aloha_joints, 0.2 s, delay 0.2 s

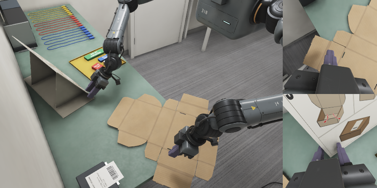R joints 74 29 -104 75 -36 -41 134, 679 -200 867, 65 -13 -75, -19 -98 0, 41. L joints 58 59 -68 91 -61 -9 72, 558 327 922, 31 -26 -91, -64 -77 0, 0. Torso joints 468. Base. Camera 891 580 1622, -41 -59 -70, -84 54 3
[1.019, 1.037, -1.187, 1.587, -1.056, -0.161, 1.265, 0.00, 1.283, 0.500, -1.822, 1.303, -0.628, -0.720, 2.346, 0.43, 0.468, 0.000, 0.000, 0.000]

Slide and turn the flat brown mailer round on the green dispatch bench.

[1.018, 1.037, -1.187, 1.588, -1.056, -0.162, 1.266, 0.00, 1.279, 0.541, -1.815, 1.258, -0.592, -0.679, 2.302, 0.43, 0.468, 0.000, 0.000, 0.001]
